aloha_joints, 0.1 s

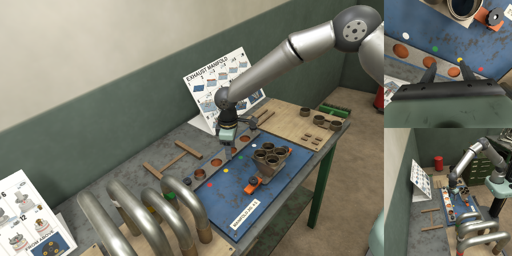R joints -5 43 21 87 -18 53 0, 596 186 71, 0 0 -100, -51 86 0, 58. Torso joints 536. Base. Camera 133 662 675, 67 -47 -58, -66 -74 -16
[-0.081, 0.757, 0.361, 1.517, -0.307, 0.921, -0.002, 0.53, 0.536, 0.000, 0.000, 0.000]

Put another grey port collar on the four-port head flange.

[0.012, 0.690, 0.363, 1.627, -0.296, 0.881, -0.075, 0.53, 0.536, 0.000, 0.000, 0.000]
